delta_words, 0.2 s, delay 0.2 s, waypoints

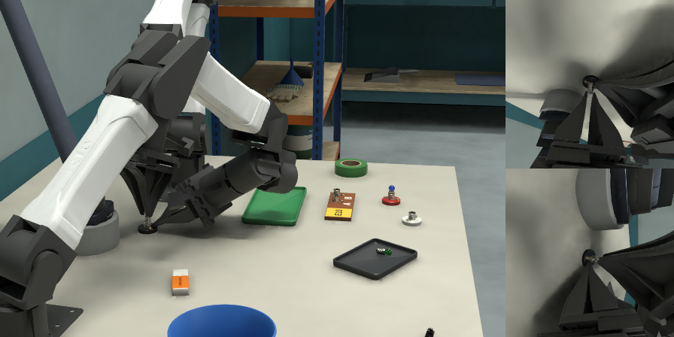R -156 502 1252, -76 55 35, -50 -83 25, 0. L -171 480 1257, -24 91 -34, 83 1 -55, 10. Camera 517, 0 31 95, 100 1 0

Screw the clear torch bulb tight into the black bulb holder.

R right 1 tipaway 1 tipright 1 open 1 L away 4 tipaway 1 open 9
